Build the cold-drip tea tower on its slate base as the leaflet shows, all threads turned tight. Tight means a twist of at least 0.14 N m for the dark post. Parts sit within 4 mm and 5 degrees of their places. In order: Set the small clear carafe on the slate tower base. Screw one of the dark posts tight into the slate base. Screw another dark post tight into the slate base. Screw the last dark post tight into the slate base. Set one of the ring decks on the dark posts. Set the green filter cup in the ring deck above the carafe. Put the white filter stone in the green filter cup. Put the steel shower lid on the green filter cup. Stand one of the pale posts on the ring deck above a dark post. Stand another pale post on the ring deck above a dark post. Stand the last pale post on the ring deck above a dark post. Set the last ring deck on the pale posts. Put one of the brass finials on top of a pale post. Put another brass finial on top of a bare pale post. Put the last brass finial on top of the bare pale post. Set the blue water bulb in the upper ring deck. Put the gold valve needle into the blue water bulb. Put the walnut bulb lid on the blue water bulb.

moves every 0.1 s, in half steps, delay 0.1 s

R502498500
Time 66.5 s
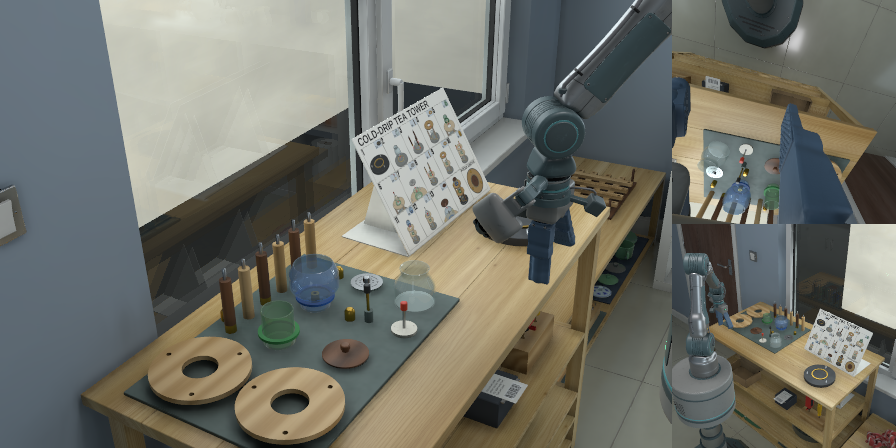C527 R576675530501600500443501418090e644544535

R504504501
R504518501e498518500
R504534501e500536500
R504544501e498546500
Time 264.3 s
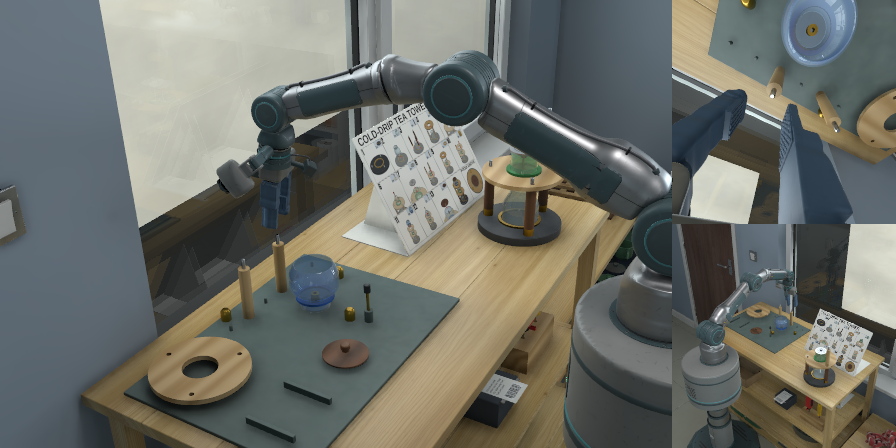C527 R460697622487599505466501406042e550608576

hold
R502496498
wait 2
R504498501
R506498501
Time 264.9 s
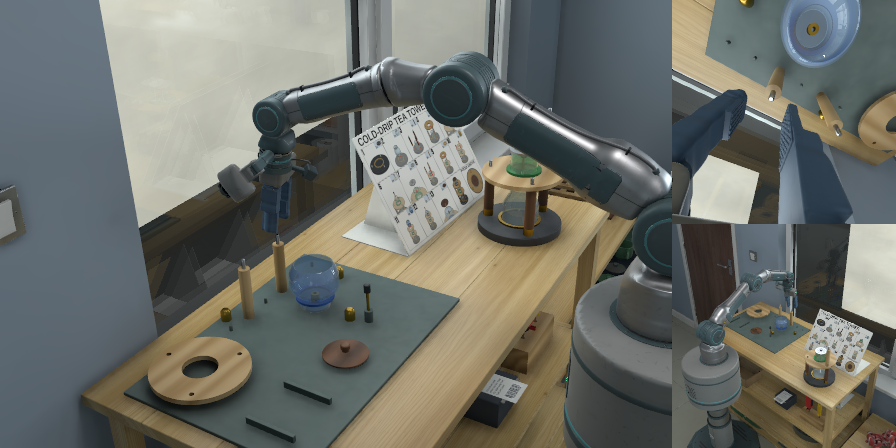C527 R459697622487599505466501406042e550608576

hold
R504496501
hold
hold
R504520501
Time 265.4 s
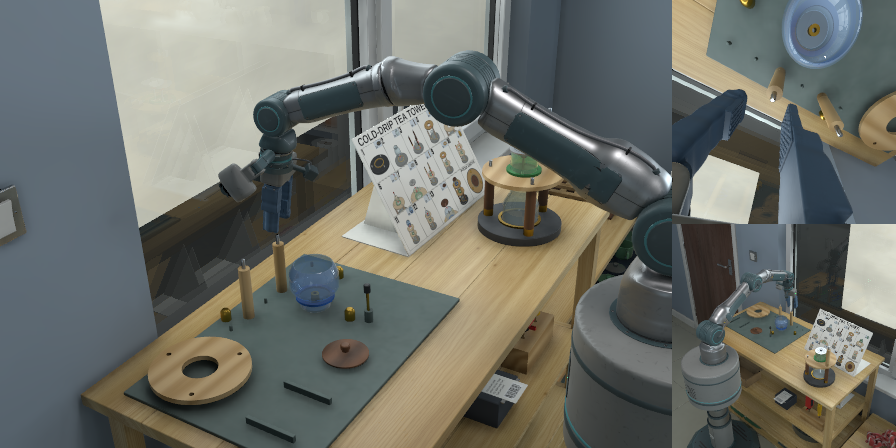C527 R460697622487599505466500406042e550608576

R504544503
R504564503498500500500
R502566502
R504558503
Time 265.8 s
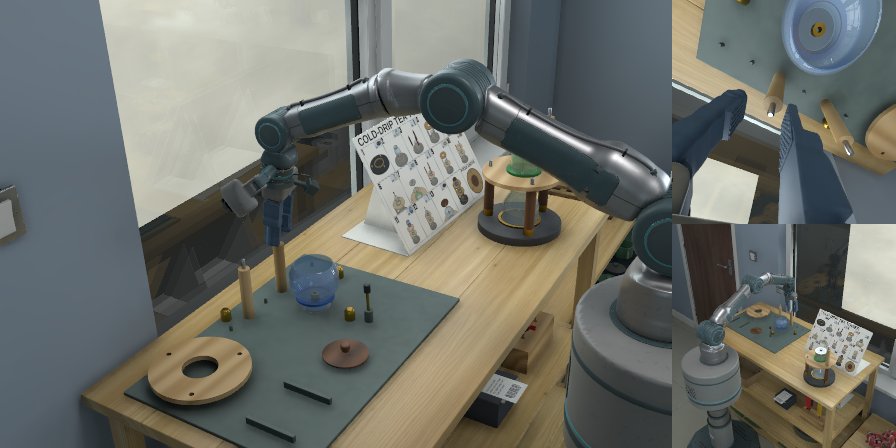C527 R460710623487599504466500406042e548614577

R504542503
R504522503
hold
R504498501
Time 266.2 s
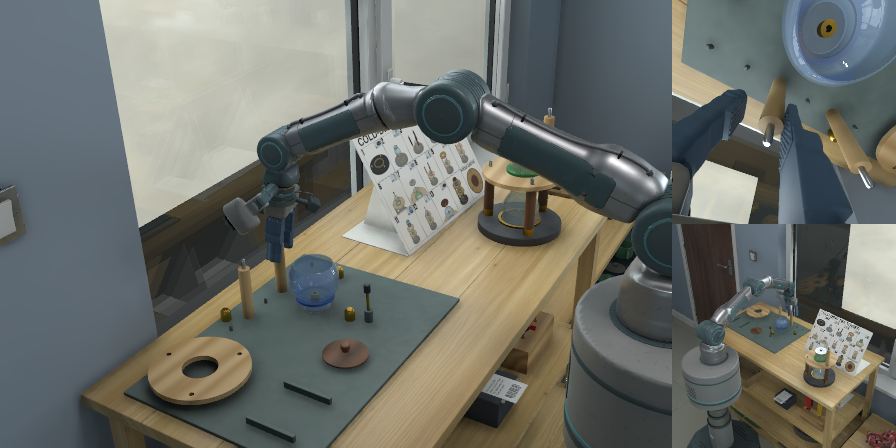C527 R460716624487599504466500406042e547617578

R504496501500500502460
R502498498500500500460
R502496498500500500460
R502498498500500500462
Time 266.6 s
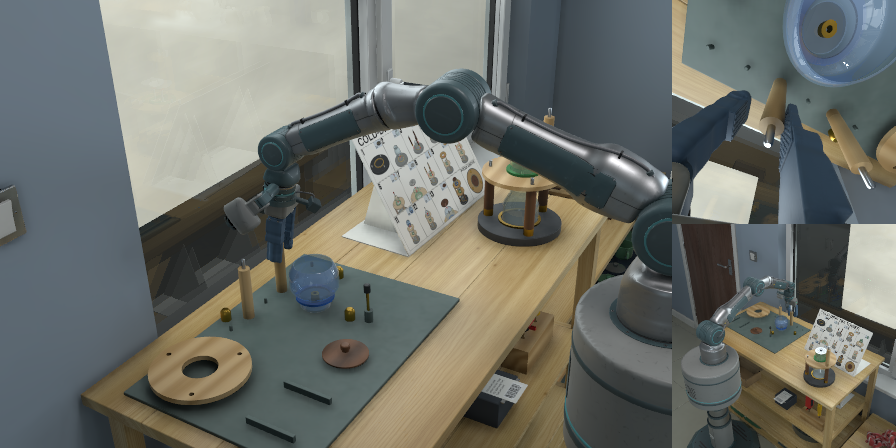C527 R460716624487599504466500406028e547617578

hold
hold
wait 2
R502472498
R506446501
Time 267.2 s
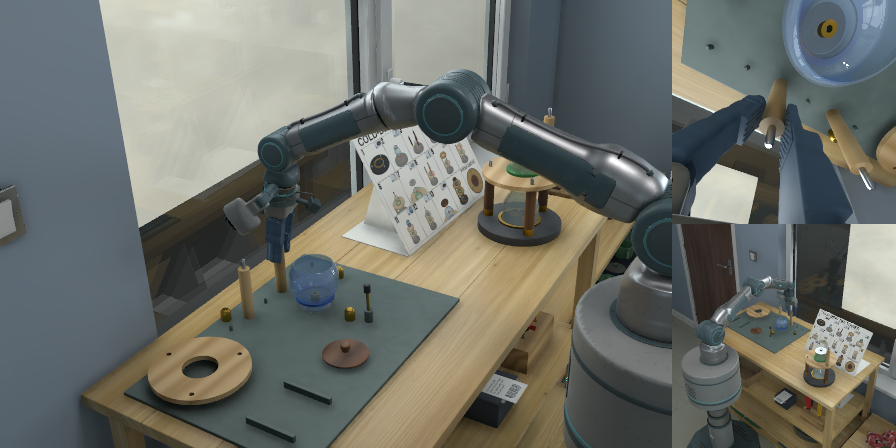C527 R460716624487599504466500406022e547617578

R523426510
R544424526
R574434543
R596450557
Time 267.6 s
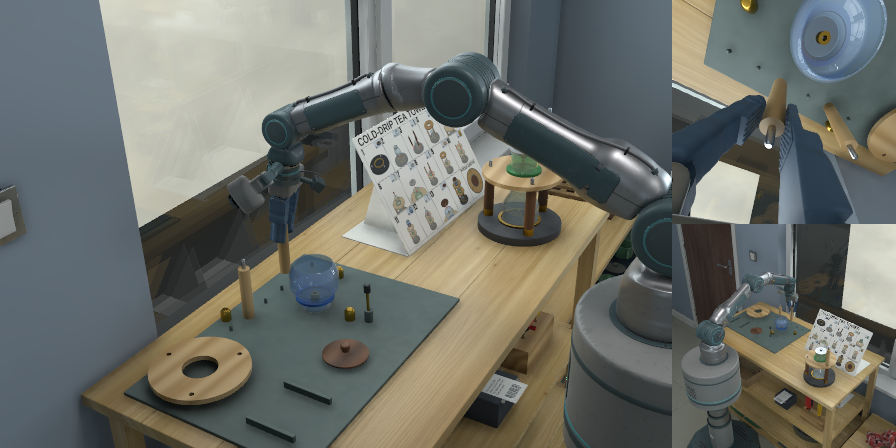C527 R466701627486599505466500406022e555604579

R607460565
R607460565
R607460563
R605460562
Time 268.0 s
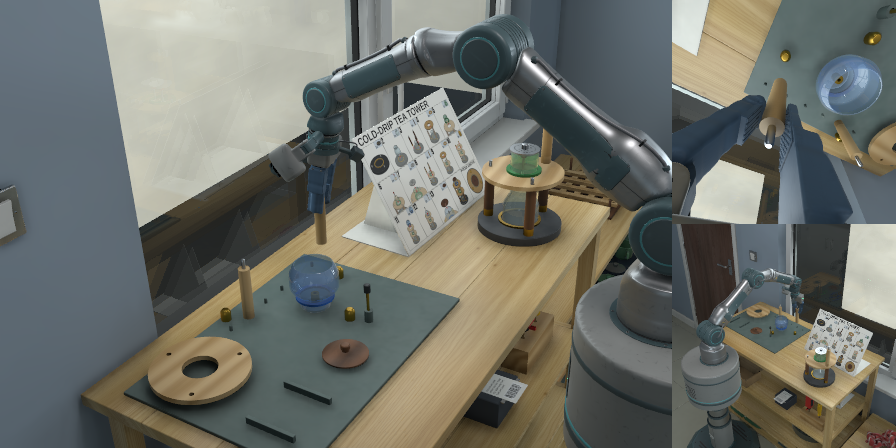C527 R485694639486599504466499406022e565594583

R605460562
R607460563
R607460563
R605460562
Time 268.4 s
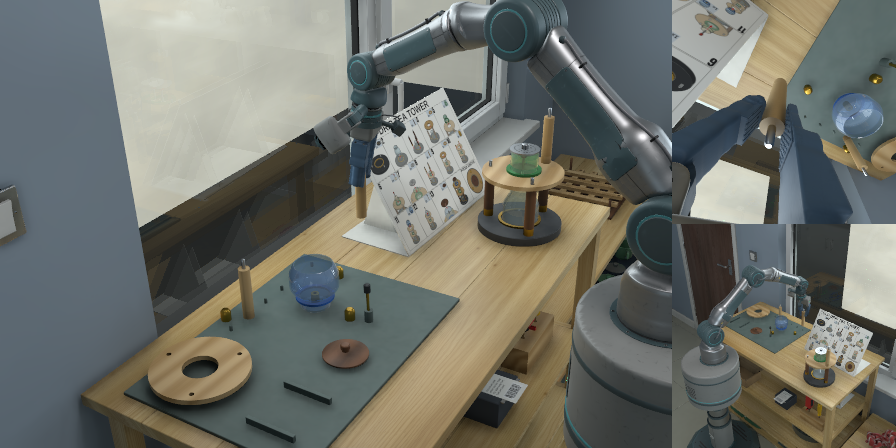C527 R511685655486599504467499406022e582583588

R603460562
R605460561
R605460561
R605458561502500498500
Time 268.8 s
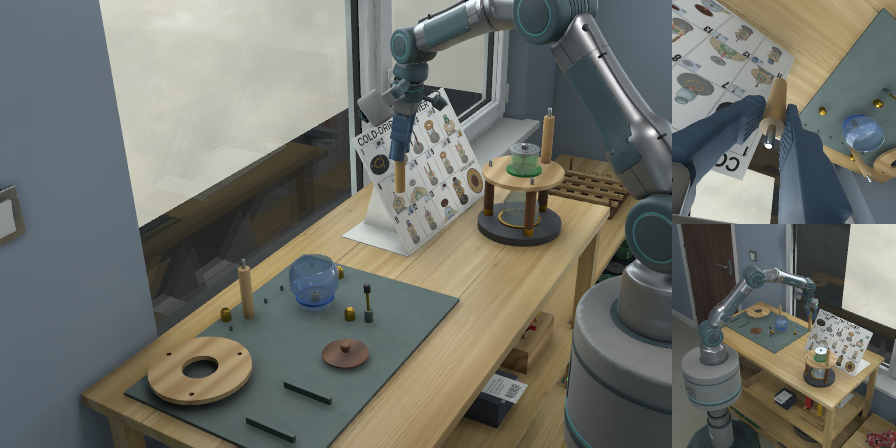C527 R533677668486599504466499406022e593579592

R605458561
R605460561
R603460562
R603460560
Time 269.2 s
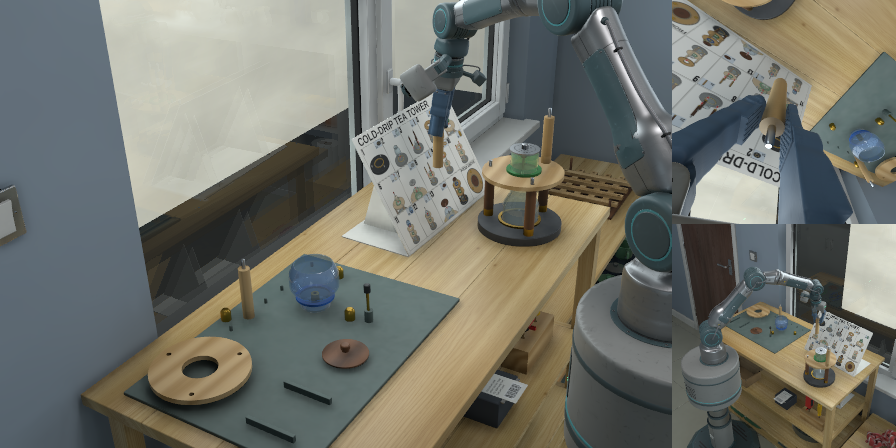C527 R553670681486599504467499406022e601578595

R602460558
R598466555
R577488546
R555514532
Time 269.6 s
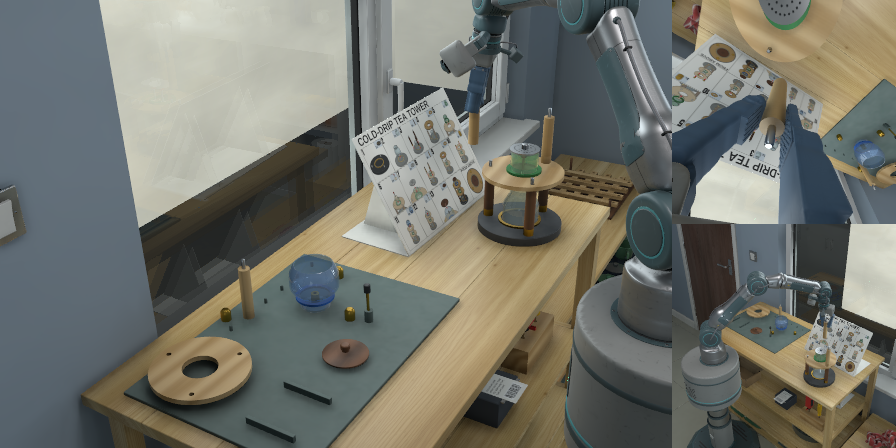C527 R577662695486599504467499406022e612582602

R528534515
R510540504
R501526496500500498500
hold
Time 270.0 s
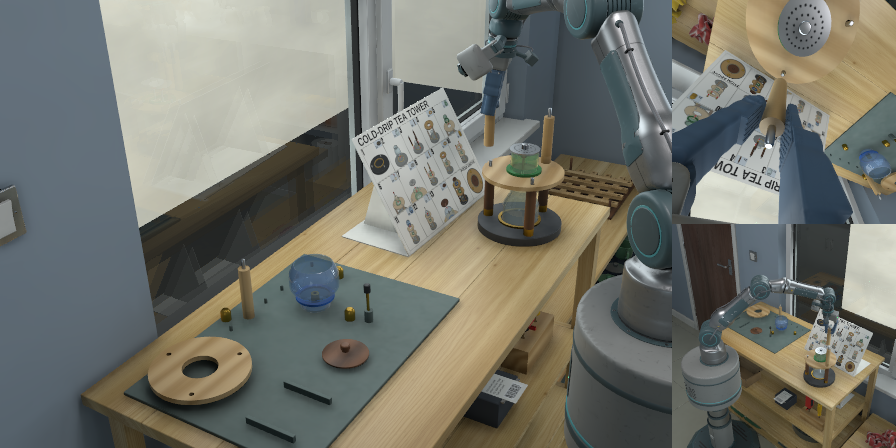C527 R582668699486599504467499406022e613584605

R501496496
hold
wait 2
R499496496
R499496494
